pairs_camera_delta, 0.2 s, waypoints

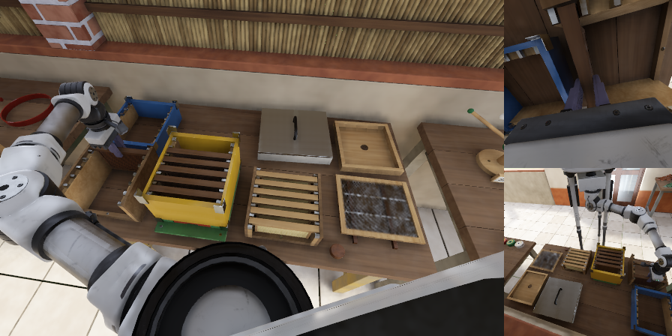R -449 -59 766, 0 58 81, -13 81 -58, 20. Base. Head -15 54. Camera 709, 0 -58 -81

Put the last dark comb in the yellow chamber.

position x=+0 y=-4 z=-6 rotation rx=+0.0 ry=+0.0 rz=+0.0 grip=-20 | base forward=+0 left=+0 turn_left=+0.0
